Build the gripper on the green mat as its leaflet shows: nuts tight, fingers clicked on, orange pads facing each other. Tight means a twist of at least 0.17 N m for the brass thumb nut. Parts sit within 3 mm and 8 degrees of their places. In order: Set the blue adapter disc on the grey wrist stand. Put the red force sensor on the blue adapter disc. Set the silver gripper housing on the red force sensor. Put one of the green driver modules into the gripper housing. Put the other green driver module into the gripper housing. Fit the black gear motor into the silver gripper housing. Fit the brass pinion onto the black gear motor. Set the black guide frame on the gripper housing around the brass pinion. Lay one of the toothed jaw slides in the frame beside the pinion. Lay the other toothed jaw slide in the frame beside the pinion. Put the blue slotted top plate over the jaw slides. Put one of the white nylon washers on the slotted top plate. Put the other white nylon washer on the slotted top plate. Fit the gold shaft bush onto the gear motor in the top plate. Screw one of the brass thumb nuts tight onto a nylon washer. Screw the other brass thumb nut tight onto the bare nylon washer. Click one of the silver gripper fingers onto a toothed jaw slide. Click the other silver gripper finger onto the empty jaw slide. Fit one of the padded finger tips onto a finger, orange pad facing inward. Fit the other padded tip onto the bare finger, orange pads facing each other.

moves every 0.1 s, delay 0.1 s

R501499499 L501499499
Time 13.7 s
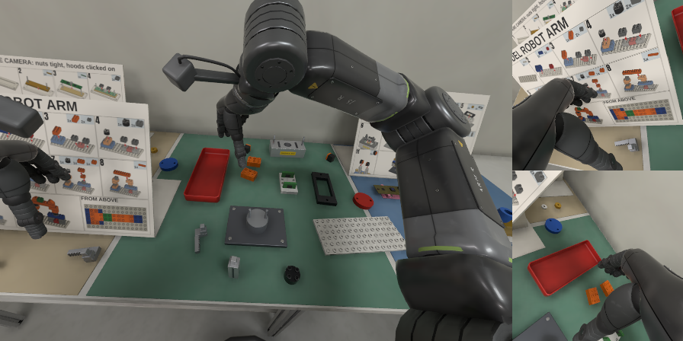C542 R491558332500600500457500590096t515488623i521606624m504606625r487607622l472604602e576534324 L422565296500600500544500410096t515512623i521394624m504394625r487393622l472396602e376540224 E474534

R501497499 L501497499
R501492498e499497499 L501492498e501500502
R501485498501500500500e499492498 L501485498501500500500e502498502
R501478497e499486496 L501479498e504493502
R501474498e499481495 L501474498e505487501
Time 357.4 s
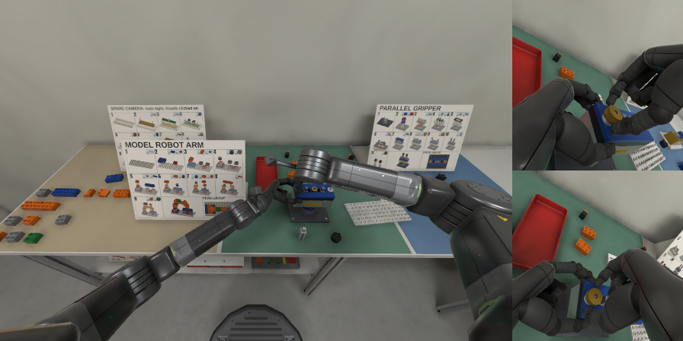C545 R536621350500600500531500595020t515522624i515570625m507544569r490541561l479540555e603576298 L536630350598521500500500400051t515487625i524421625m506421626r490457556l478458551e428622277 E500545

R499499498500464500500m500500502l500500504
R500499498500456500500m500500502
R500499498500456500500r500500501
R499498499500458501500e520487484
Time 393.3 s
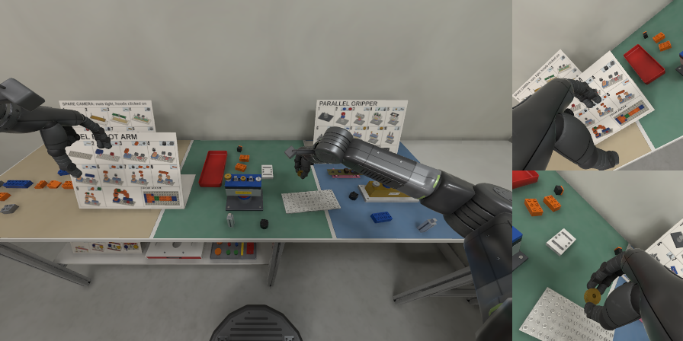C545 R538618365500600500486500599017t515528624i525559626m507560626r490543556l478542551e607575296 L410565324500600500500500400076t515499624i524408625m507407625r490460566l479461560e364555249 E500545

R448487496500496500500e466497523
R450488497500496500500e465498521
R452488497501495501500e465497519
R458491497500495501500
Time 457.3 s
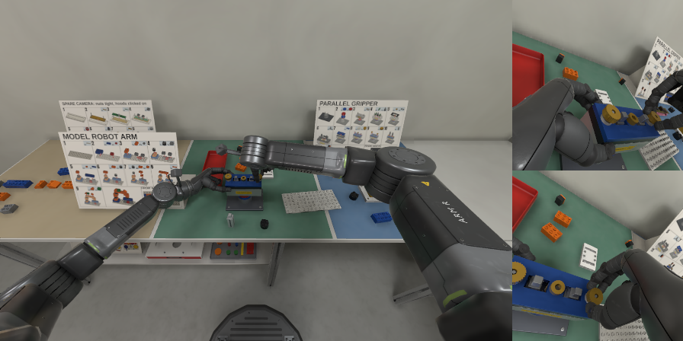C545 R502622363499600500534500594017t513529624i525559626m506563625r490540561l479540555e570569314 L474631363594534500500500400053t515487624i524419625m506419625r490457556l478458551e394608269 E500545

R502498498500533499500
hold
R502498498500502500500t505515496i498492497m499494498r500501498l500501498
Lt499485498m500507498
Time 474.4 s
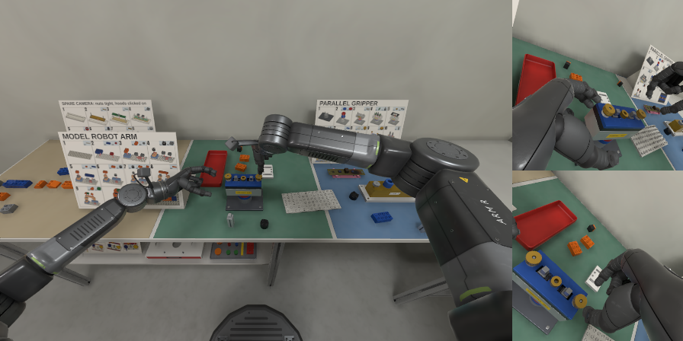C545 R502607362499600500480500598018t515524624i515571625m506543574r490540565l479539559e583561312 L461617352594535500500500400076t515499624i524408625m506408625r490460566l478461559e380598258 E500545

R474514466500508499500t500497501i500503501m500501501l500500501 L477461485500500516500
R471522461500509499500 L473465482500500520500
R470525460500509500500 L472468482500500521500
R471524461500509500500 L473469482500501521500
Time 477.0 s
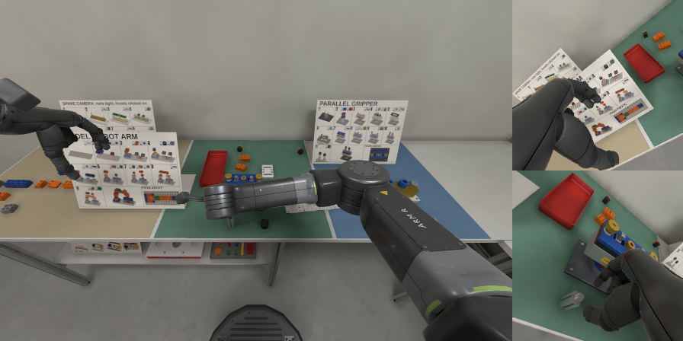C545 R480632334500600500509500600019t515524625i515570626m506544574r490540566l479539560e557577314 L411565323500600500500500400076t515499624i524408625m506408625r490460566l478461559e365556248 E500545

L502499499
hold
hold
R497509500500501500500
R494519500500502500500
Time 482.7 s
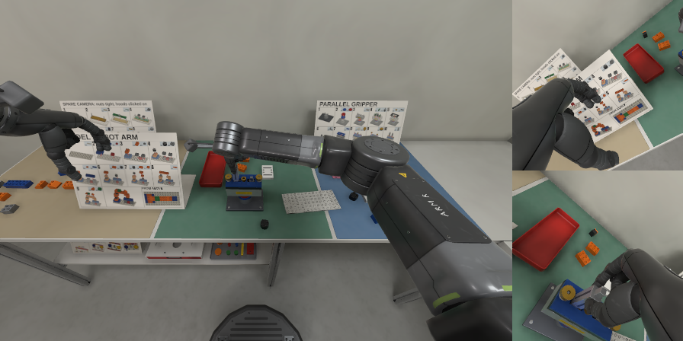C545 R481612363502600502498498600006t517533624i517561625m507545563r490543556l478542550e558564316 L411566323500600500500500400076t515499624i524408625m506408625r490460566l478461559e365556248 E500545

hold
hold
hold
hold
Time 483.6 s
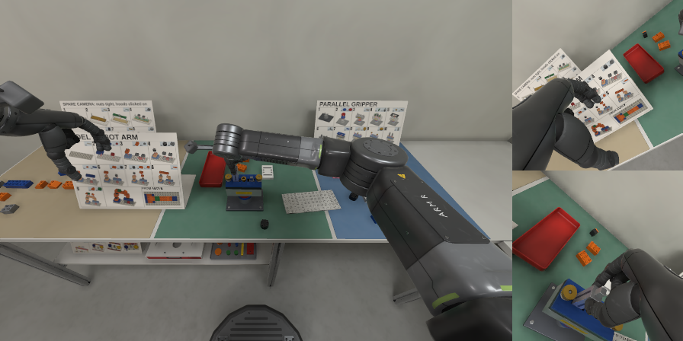C545 R481613363502600502498498600005t517533624i517561625m507545563r490543556l478542550e558564316 L411566323500600500500500400076t515499624i524408625m506408625r490460566l478461559e365556248 E500545

R501506499
R502507499500500500500
R502508499
R502509499
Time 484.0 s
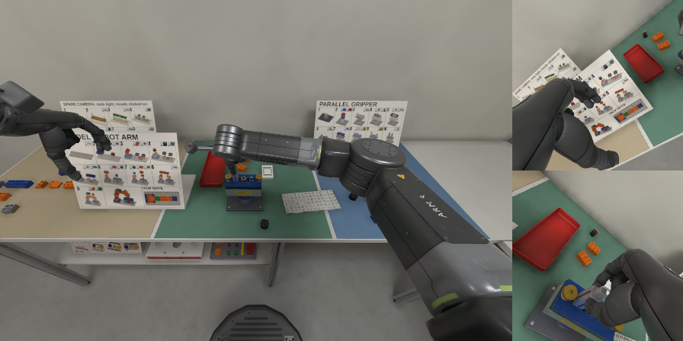C545 R481613364502600503498497600005t517533624i517561625m507545563r490543556l478542550e558565316 L411566323500600500500500400076t515499624i524408625m506408625r490460566l478461559e365556248 E500545

R502510499
R502511499
hold
Rt502526489
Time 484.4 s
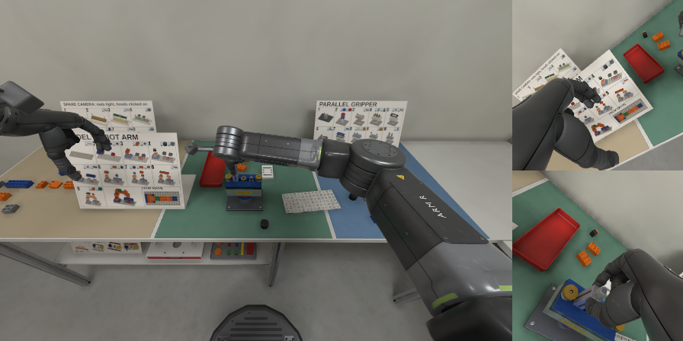C545 R481613364502600503498497600005t516533624i517561625m507545563r490543556l478542550e558565317 L411566323500600500500500400076t515499624i524408625m506408625r490460566l478461559e365556249 E500545

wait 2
R502505500
R502501499
R502499500
R502498499
R501497499
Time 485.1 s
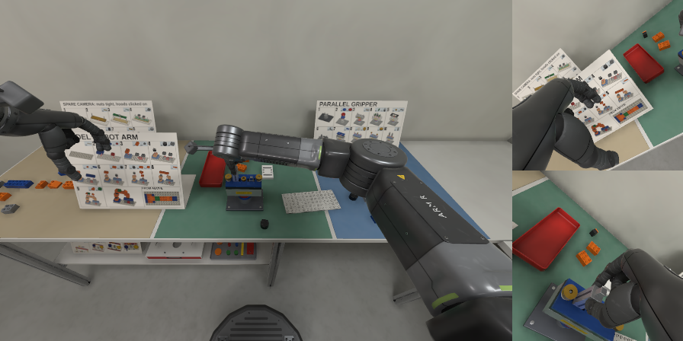C545 R481613364502600503498498600006t516533623i517561625m507545563r490543556l478542550e558565316 L411566323500600500500500400076t515499624i524408625m506408625r490460566l478461559e365556248 E500545

R501497499
hold
R501497499
hold
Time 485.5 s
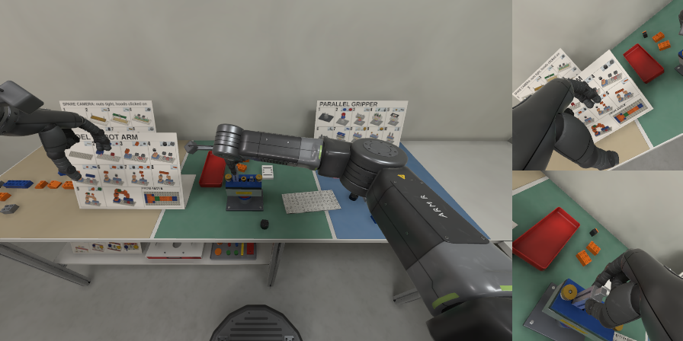C545 R481613363502600502498498600006t516533624i517561625m507545563r490543556l478542550e558565316 L411566323500600500500500400076t515499624i524408625m506408625r490460566l478461559e365556248 E500545

hold
R501499499
R501500499t501521493i502479492
Rt500507498i500493498
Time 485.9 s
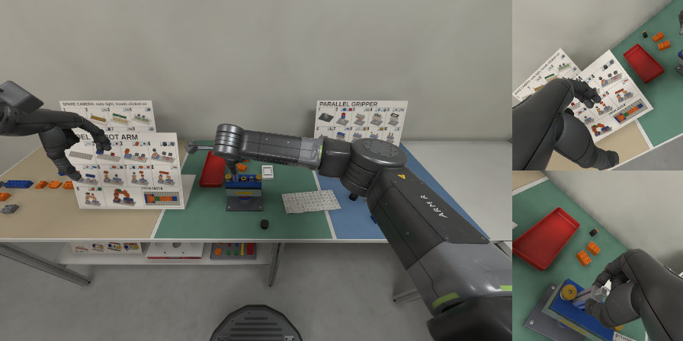C545 R481613363502600502498498600006t516533624i517561625m507545563r490543556l478542550e558565316 L411566323500600500500500400076t515499624i524408625m506408625r490460566l478461559e365556248 E500545

R501500499t500499500i501500500
Ri501501500
Rt501499500i501502500
Rt500498500i500502500
Rt500494500i500505500m500499502r500499501l500499501
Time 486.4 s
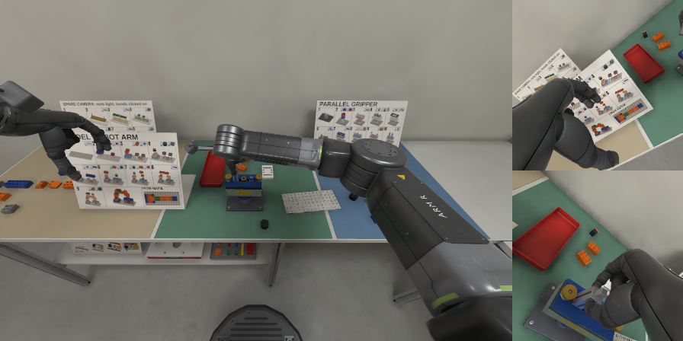C545 R481613364502600502498498600009t516530624i517563625m507545563r490543556l478542550e558565316 L411566323500600500500500400076t515499624i524408625m506408625r490460566l478461559e365556248 E500545

Rt499494500i499505500m500499505r500499502l501497503
Rm500498507r500498506l500499504
Rt500499500m500499507r500499504l501498504
R501496499i499501500m500500506r500499507l501499505
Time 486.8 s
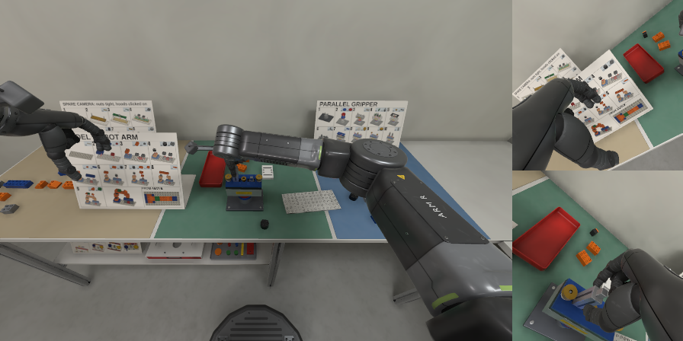C545 R481613363502600502498498600017t515524624i516569625m507544568r490542558l478540553e558565316 L411566323500600500500500400076t515499624i524408625m506408625r490460566l478461559e365556248 E500545

R501486499e500491501
R504475498l500500503e502484502
R515470496500499500500r500500502
R528472494t500499500i500501500m500500501l500500501
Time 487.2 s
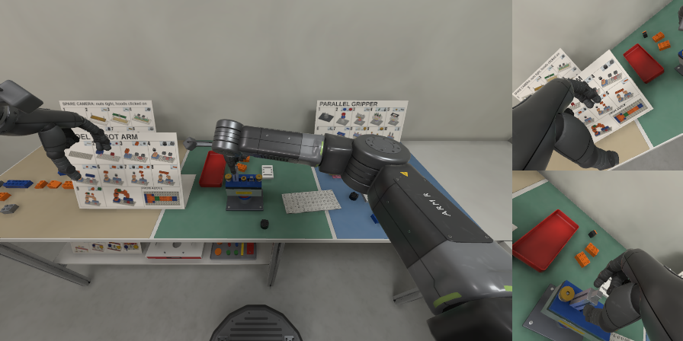C545 R482608363502600502498498600017t515524624i515570625m507544573r490541565l479539558e559562316 L411565323500600500500500400076t515499624i524408625m506408625r490460566l478461559e365556248 E500545

R542484492500498500500l500500501
R552498489499497500500
R557506488499497500500e555503487
R558507488499497500500e558502482
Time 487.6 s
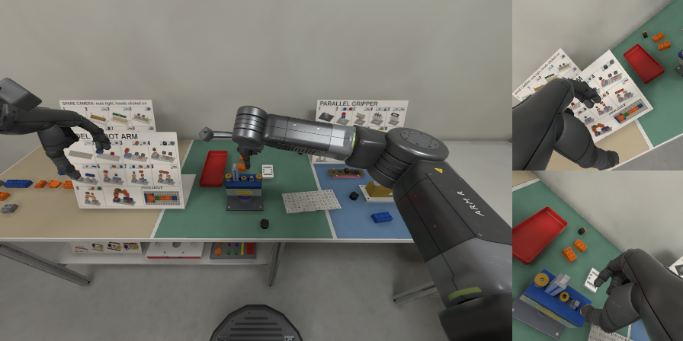C545 R496602361502600502495498600018t515524624i515571625m507544574r490541566l478539559e574559315 L411565323500600500500500400076t515499624i524408625m506408625r490460566l478461559e365556249 E500545

R558506488500497500500e556501478
R557506488500497500500
R557506488499497500500
R557506489499497500500
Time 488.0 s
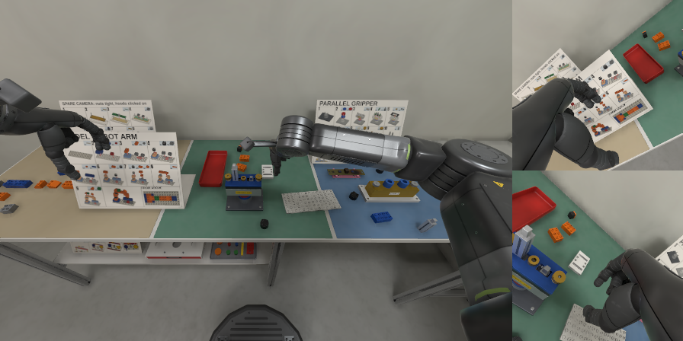C545 R518605356502600503491498600018t515524624i515571625m507544574r490541566l478539559e596560306 L411565323500600500500500400076t515499624i524408625m506408625r490460566l478461559e365556248 E500545

R557507489499497500500
R557506488500497500500e545499459
R557506488500497500500e542498456
R558506488500497500500e538496454
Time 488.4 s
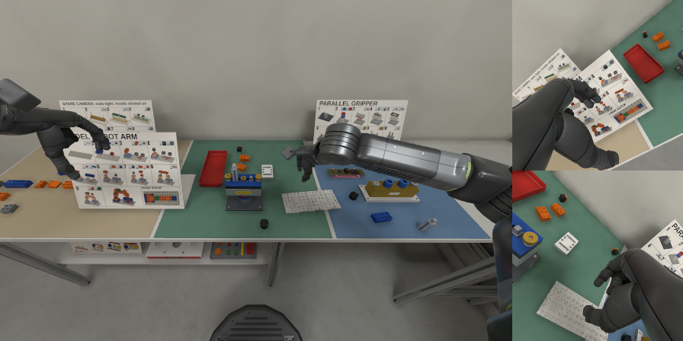C545 R540608352502600502487498599018t515524624i515571625m507544574r490541566l478539559e615561292 L411565323500600500500500400076t515499624i524408625m506408625r490460566l478461559e364556248 E500545

R558507488499497500500e535496452
R558506489 Le500499500
R557506489499498501500
R557506489500497501500
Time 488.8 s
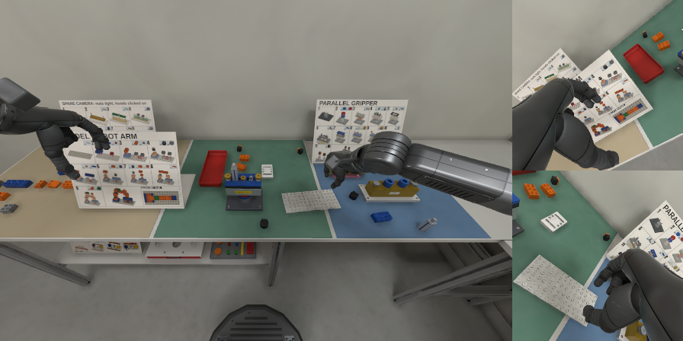C545 R563610348502600502483499599018t515524624i515571625m507544574r490541566l478539559e628559274 L411565323500600500500500400076t515499624i524408625m506408625r490460566l478461559e364556248 E500545

R557507489500497500500
R557506489500497500500
R556506490500497500500
R557507490500497500500
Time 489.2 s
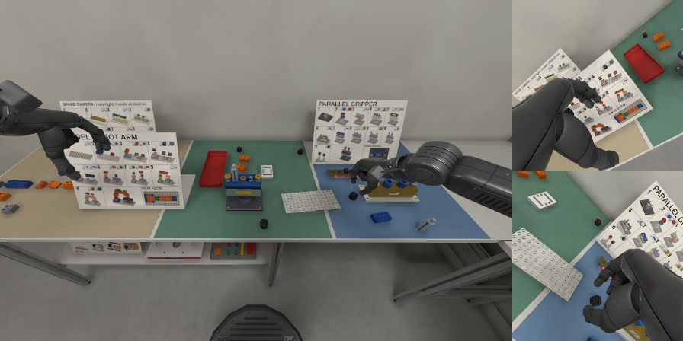C545 R585613344501600502479499598018t515524624i515571625m507544574r490541566l478539559e636558256 L411565323500600500500500400076t515499624i524408625m506408625r490460566l478461559e364556248 E500545

R557507489499497500500
R557507489499497500500
R556506489500497500500
R557506490500497500500
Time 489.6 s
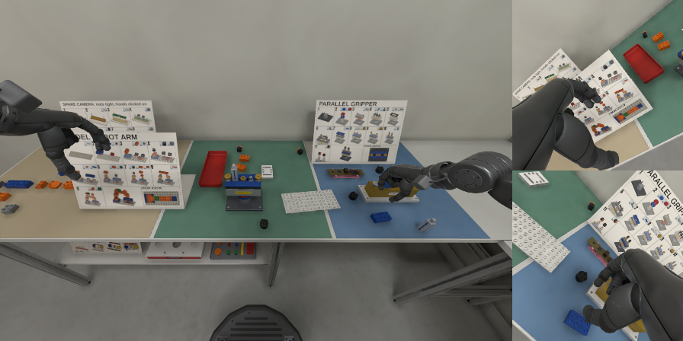C545 R607616340501600501475499597018t515524624i515571625m507544574r490541566l478539559e638556244 L411565323500600500500500400076t515499624i524408625m506408625r490460566l478461559e364556248 E500545

R557507489500497500500
R557507490500497500500
R556507489500497499500
R555507490500497499500
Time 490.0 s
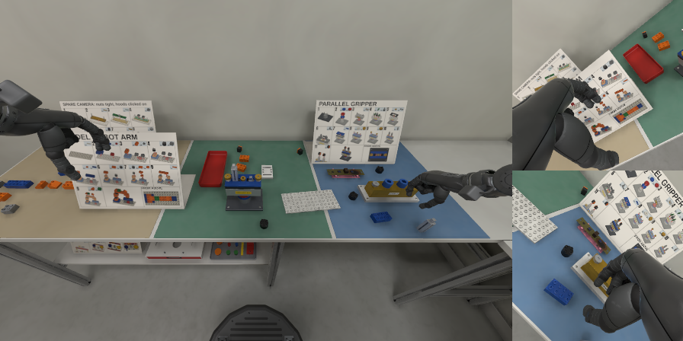C545 R630619336500600501472499596018t515524624i515571625m507544574r490541566l478539559e638555238 L411565323500600500500500400076t515499624i524408625m506408625r490460566l478461559e364556248 E500545

R551513490499497500500
R543519492499497500500
R528526495500497500500
R515528498500498499500
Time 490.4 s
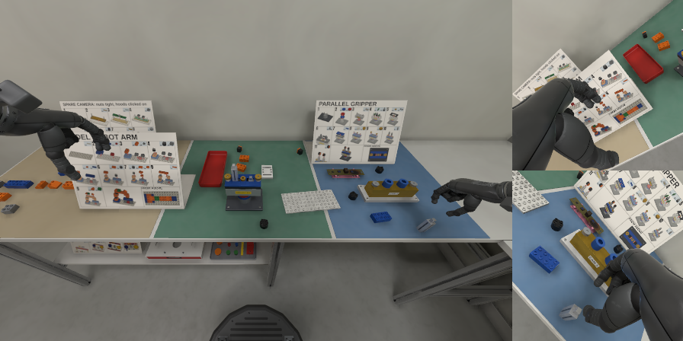C545 R650624332500600500468500595018t515524624i515571625m507544574r490541566l478539559e638555239 L411565323500600500500500400076t515499624i524408625m506408625r490460566l478461559e364556248 E500545

R504520500
R501508500500499499500
hold
hold
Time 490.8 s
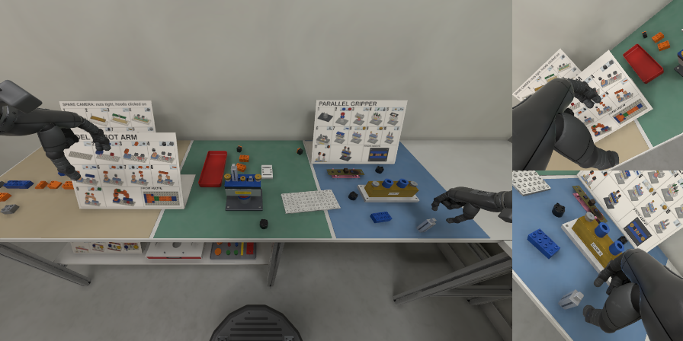C545 R654632331500600500466500594018t515524624i515571625m507544574r490541566l478539559e638557242 L411565323500600500500500400076t515499624i524408625m506408625r490460566l478461559e364556248 E500545

hold
hold
R499499501
R497499502
hold
